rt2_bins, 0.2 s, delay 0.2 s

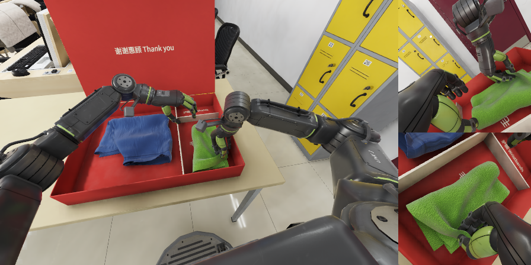R 371 -188 43, -46 -6 -88, 87 13 -47, 1, tips 16 44 121, 22 60 125, 4 60 125, -12 55 122, -27 57 109. L 514 -89 129, -8 -43 -90, 15 89 -44, 50, tips 15 -14 124, 21 -79 126, 4 -79 125, -13 -80 122, -27 -82 109. Base. Head -16 49. Camera 98 -23 522, 63 -18 -75, -28 -96 0

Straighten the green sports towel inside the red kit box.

0 128 128 129 128 128 128 255 128 128 128 128 128 128 128 127 128 128 127 128 128 128 128 128 128 128 128 128 128 122 128 128 128 128 128 128 128 128 128 128 128 128 128 128 128 128 128 128 128 128
